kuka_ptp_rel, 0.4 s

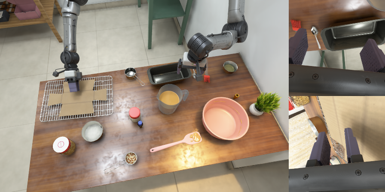R joints 48 52 -85 54 9 10 -20, 624 -499 65, 79 20 -58, -56 -14 -82, 28. L joints 40 15 -41 95 39 -115 46, 518 103 211, 0 0 -100, 0 -100 0, 94. Torso joints 437. Base. Camera 1028 -41 896, -45 -7 -89, -14 99 -1

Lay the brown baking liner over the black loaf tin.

R: PTP_REL {A1 -0.60, A2 -0.80, A3 0.58, A4 -1.46, A5 -0.06, A6 0.72, A7 -0.37}
